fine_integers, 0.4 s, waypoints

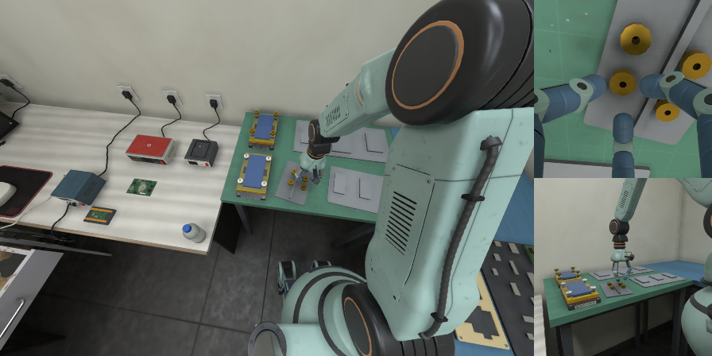R 404 44 869, 0 0 -100, 53 85 0, 32, tips 0 -24 147, 21 12 146, -21 12 146. Base. Camera 39 210 1503, 49 0 -87, -1 -100 0
40435,4391,86941,-8595,-30184,-19,3174,0,-2395,14657,2055,1178,14628,-2062,1223,14641,0,0,0

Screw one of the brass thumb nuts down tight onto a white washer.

40408,4394,84244,-8616,-30182,-9,3188,0,-2404,14656,2061,1190,14624,-2068,1235,14636,2,1,0
